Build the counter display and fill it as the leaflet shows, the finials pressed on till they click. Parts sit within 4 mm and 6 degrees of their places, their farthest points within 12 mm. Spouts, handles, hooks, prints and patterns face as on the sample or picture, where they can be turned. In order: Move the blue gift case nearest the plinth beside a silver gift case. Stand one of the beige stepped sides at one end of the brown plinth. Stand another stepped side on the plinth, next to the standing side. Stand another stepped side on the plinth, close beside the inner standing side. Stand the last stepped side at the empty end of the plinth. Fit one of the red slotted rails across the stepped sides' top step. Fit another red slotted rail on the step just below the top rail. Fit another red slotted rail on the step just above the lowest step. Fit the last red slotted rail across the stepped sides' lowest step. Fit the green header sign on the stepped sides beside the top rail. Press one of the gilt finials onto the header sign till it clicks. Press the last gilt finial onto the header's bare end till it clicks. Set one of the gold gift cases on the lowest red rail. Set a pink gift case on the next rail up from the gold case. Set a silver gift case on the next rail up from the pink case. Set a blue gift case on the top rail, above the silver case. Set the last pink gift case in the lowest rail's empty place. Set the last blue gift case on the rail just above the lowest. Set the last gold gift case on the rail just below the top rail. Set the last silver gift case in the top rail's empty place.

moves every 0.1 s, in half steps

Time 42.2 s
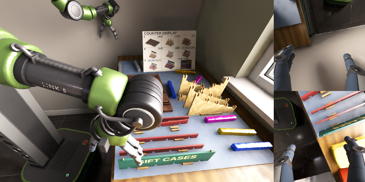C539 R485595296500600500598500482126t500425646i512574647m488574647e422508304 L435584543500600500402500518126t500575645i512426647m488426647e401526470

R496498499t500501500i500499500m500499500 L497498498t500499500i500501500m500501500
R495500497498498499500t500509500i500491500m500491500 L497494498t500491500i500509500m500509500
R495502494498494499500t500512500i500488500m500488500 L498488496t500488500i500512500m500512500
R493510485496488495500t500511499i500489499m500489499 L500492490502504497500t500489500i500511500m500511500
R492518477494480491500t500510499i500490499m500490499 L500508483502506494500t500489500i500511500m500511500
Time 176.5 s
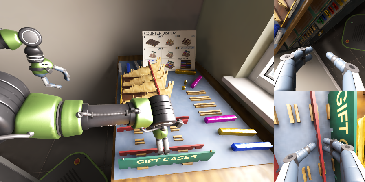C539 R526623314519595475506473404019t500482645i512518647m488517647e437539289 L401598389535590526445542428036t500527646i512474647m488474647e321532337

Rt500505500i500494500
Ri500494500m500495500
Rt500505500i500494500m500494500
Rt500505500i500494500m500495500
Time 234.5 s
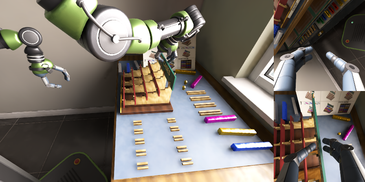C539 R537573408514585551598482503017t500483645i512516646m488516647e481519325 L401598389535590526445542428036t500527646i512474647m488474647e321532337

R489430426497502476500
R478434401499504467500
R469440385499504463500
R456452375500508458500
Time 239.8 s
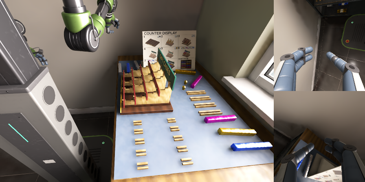C539 R459557495512563576556432547030t500476645i512523647m488523647e446539381 L351598429507590543512542410036t500527646i512474647m488474647e331532337

R573518439488484482500
R591520425486480478500
R603522414485478472500
R609520408485476470500
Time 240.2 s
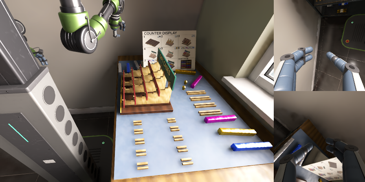C539 R472560485512567574542429557034t500474645i512525647m488525647e445539378 L351598429507590543512542410036t500527646i512474647m488474647e331532337

R612518408485474470500
R615512408488474469500
R617508409488474469500
R617502409486474471500
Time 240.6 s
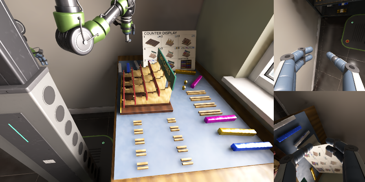C539 R490563470513569571521428566034t500474645i512525647m488525647e441539375 L351598429507590543512542410036t500527646i512474647m488474647e331532337

R619496413485472470500
R620492414484470471500
R622488415481470474500
R624486416479468478500
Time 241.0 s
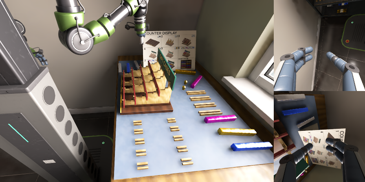C539 R510562457512573567498432574034t500474645i512525647m488525647e442539379 L351598429507590543512542410036t500527646i512474647m488474647e331532337

R624486419477468481500
R626490420473466483500
R623500423468466487500
R620508428465464490500
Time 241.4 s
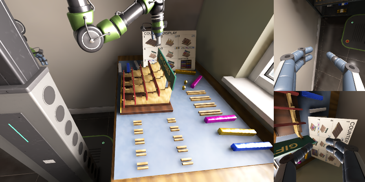C539 R527561446508579560480442579034t500474645i512525647m488525647e452539386 L351598429507590543512542410036t500527646i512474647m488474647e331532337

R614524434464466492500
R607538439463466493500
R601554441460466494500
R594568444460466494500
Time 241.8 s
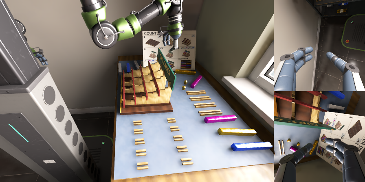C539 R546566435501589545462459583034t500474645i512525647m488525647e466537392 L351598429507590543512542410036t500527646i512474647m488474647e331532337

R590584446460468494500
R586596448461468492500
R582604450463470491500
R576610451463470491500
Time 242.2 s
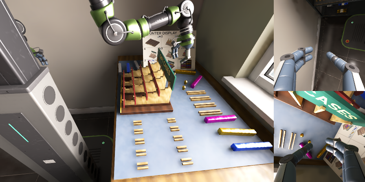C539 R562582425497598522444481581034t500474645i512525647m488525647e474534394 L351598429507590543512542410036t500527646i512474647m488474647e331532337

R571612455464472489500
R565612460467472488500
R553604467474476489500
R540592475480482491500
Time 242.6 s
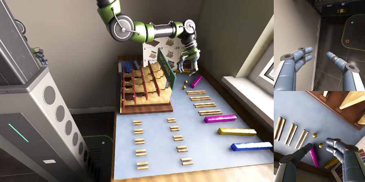C539 R572598418500600504433496574034t500474645i512525647m488525647e482531397 L351598429506590543512542410036t500527646i512474647m488474647e331532337

R526572484487488494500
R513552492
R504530498498496496500
R500514500
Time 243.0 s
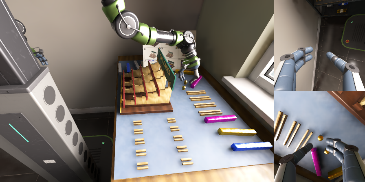C539 R577610415502600497428504569034t500474645i512525647m488525647e486529399 L351598429506590543512542410036t500527646i512474647m488474647e331532337

R498504499500500497500
hold
hold
hold
hold
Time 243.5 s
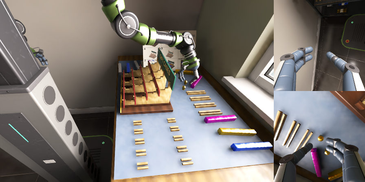C539 R577611415504600497428505569034t500474645i512525647m488525647e486529399 L351598429506590543512542410036t500527646i512474647m488474647e331532337

hold
R497498500
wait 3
R498504499
R498514499
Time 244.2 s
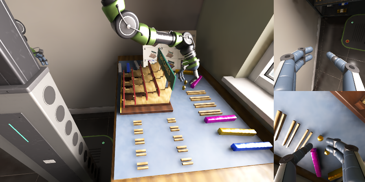C539 R577611415504600497428505569034t500474645i512525647m488525647e486529399 L351598429506590543512542410036t500527646i512474647m488474647e331532337

R498528499
R497540498
R497546498
R497544498
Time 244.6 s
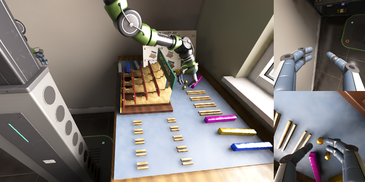C539 R577618415503600497428505569034t500474645i512525647m488525647e488528400 L351598429506590543512542410036t500527646i512474647m488474647e331532337

R498536499
R496528499
R498516499
hold
